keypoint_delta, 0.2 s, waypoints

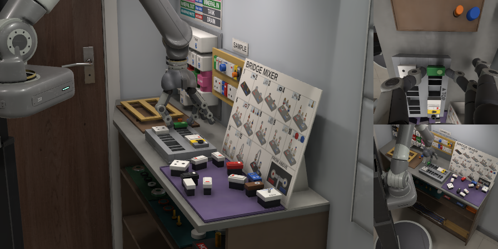R -25 569 1857, 3 100 1, 95 -3 32, 45, tips 0 -35 175, 30 95 176, 0 33 178, -30 99 175. Base. Camera 633, 0 30 95, 100 0 0

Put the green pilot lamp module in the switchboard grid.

R495483500497500498505499502t500500500i500504498m500501500r500503498 B500500500
